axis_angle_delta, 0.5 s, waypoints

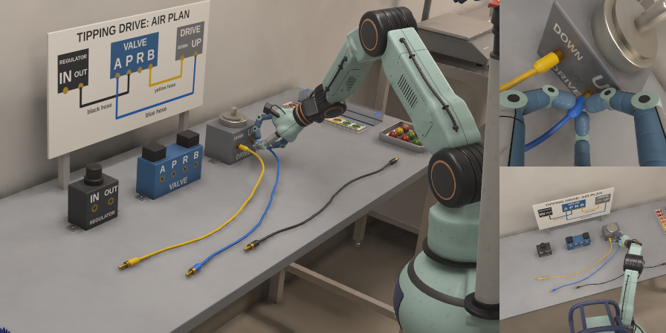R 505 -466 902, 74 -12 -66, -2 -99 16, 14, tips 0 -18 132, 10 5 129, -15 8 132. Base. Camera 76 1590 1769, 19 -89 -41, -96 -25 9

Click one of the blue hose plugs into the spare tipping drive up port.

position: -0.7 0.3 -0.2; rotation: -0.35 -0.90 -0.26 13.3; gripper: 2.0; thumb: 0.0 0.0 0.0; index: 0.6 0.3 0.2; middle: -0.2 0.1 0.0
base: 0.0 0.0 0.0
